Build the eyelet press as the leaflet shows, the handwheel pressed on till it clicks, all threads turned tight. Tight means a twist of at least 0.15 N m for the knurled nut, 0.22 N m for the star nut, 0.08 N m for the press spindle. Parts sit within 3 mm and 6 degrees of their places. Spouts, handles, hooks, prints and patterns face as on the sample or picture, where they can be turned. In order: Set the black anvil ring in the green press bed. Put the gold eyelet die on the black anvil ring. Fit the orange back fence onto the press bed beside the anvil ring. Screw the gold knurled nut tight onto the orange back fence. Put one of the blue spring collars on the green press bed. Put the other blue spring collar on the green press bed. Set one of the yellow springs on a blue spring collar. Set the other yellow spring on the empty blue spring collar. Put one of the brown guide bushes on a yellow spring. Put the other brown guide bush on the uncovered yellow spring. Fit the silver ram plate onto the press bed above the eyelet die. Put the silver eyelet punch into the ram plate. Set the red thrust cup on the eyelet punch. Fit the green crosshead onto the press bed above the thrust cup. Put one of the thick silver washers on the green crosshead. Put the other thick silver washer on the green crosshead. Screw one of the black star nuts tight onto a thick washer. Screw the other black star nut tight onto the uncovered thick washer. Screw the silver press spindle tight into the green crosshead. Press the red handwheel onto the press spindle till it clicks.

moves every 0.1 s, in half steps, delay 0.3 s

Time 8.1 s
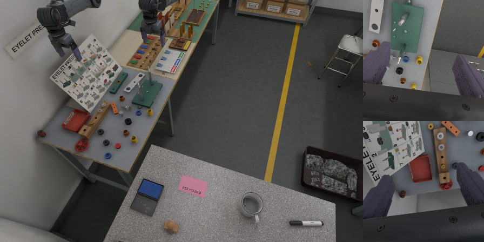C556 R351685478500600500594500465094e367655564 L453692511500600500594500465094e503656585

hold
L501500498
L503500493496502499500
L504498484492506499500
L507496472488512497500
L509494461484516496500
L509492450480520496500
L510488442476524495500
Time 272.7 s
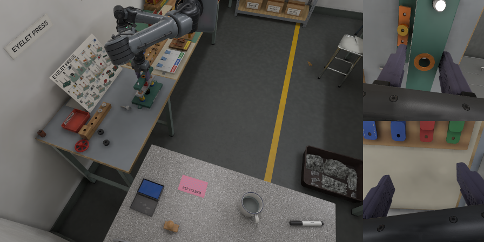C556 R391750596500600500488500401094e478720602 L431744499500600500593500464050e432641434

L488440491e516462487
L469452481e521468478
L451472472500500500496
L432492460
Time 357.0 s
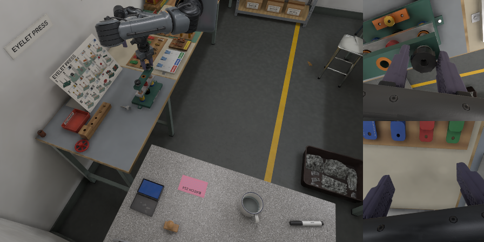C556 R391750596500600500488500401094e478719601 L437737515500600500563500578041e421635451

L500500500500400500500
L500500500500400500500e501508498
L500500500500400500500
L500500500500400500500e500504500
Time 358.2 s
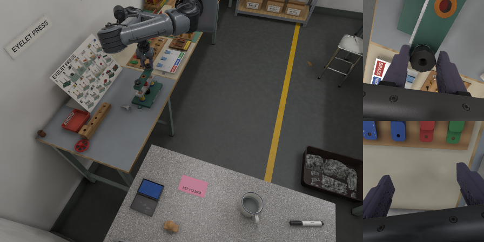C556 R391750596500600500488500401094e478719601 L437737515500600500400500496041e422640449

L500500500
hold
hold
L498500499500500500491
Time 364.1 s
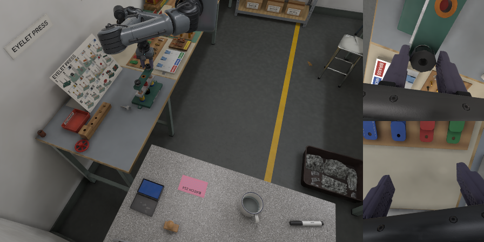C556 R391750596500600500488500401094e478719601 L437737515500600500400500495041e422641449

hold
hold
hold
L498500499500500500492
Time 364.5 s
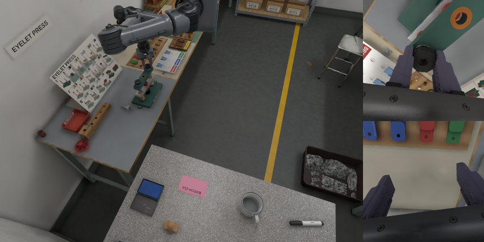C556 R391750596500600500488500401094e478719601 L437737515500600500403500477031e422641449

hold
hold
L498500499500544500500
L498500499500586500500e499492504
L498500499500600500500
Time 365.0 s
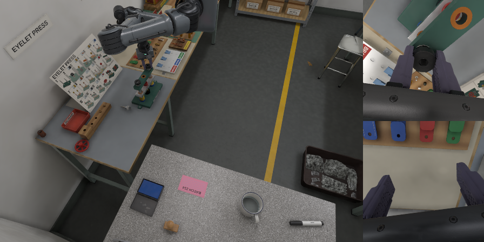C556 R391750596500600500488500401094e478719601 L437737515500600500403500477030e422641449

L498500499500602500500
L498500499500602500500e498488506
L498500499500602500500
L498500499500600500500
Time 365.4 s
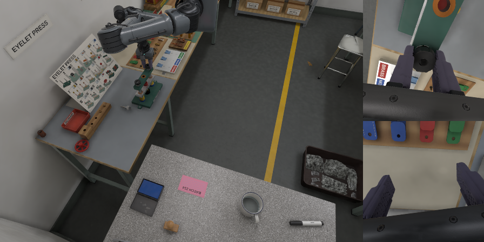C556 R391750596500600500488500401094e478719601 L437737515500600500407500537030e421640450

L498500499500600500500
L497500501500602500500e498490506
L497500501502602501500
L497500501502602501500e500488506
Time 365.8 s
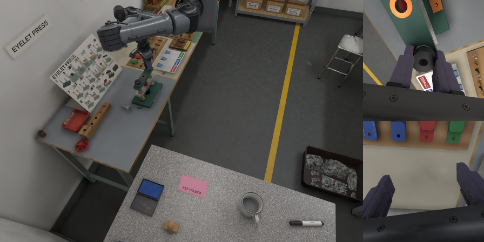C556 R391750596500600500488500401094e478719601 L437737515500600500458500591030e421638450

L497500501500602500500
L497500501500600500500
L497500501500602500500
L497500501500602500500e499490502
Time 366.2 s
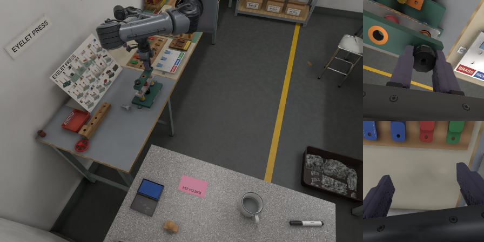C556 R391750596500600500488500401094e478719601 L437737515500600500534500594030e421635452

L497500501500600500500
L497500501500600500500e499486504
L499500502500602500500
L499500502500602500500
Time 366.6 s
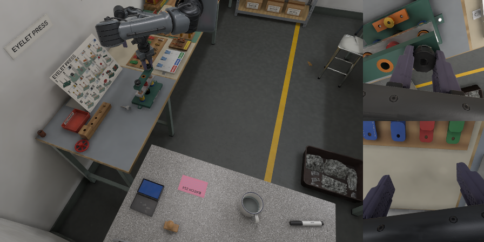C556 R391750596500600500488500401094e478720601 L437737515500600500590500544030e421634452

L499500502501600498500
L499500502500600500500e499486508
L499500502500600500500
L499500502500600500500
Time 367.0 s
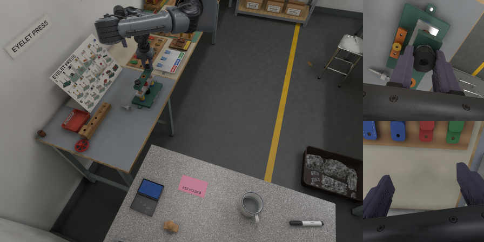C556 R391750596500600500488500401094e478719601 L437737515500600500595500469030e420632453

L499500502500596500511
L499500502500570500500
L499500502500534500500
L500500500500476500500e500496506
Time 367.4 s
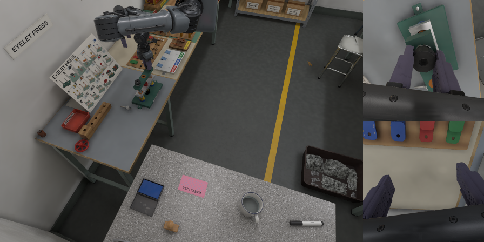C556 R391750596500600500488500401094e478719601 L437737515500600500547500412030e420630454

L500500500500424500500
L500500500500402500500
L500500500500400500500
L500500500500400500500
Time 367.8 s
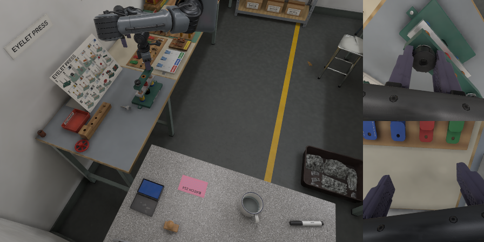C556 R391750596500600500488500401094e478719601 L437737515500600500543500410041e420629455

L500500500500400500500e500506494
L500500500501400498500
L500500500500400500500
L500500500500400500500e501508498
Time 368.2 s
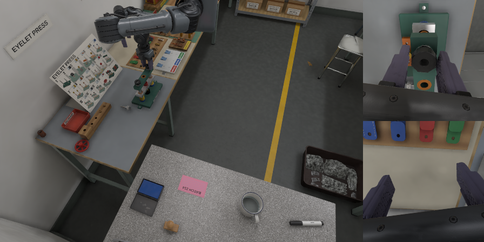C556 R391750596500600500488500401094e478719601 L437737515500600500594500465041e420632453

L500500500500400500500
L501500498500400500500
L500500500500400500500e501508498
L500500500500400500500
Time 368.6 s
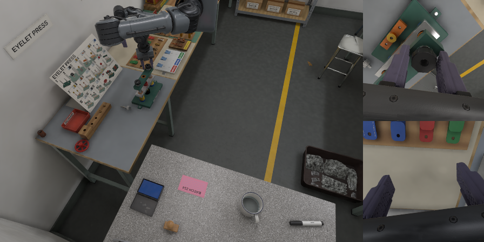C556 R391750596500600500488500401094e478719601 L437737515500600500592500540041e421634452

L500500500500400500500
L500500500500398500500e500504500
L500500500500398500500
L500500500500400500500
